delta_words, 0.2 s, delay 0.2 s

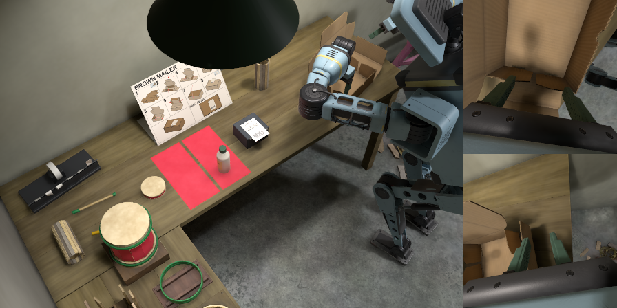R 570 1399 1649, -54 81 23, 66 23 72, 36. L 379 1446 1392, 1 100 1, 74 0 -67, 88. Base. Camera 1531, -2 81 59, 100 3 0

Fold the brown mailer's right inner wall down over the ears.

R left 22 down 33 near 21 tipnear 7 tipleft 6 open 50 L down 6 tipaway 0 close 1 B500500500
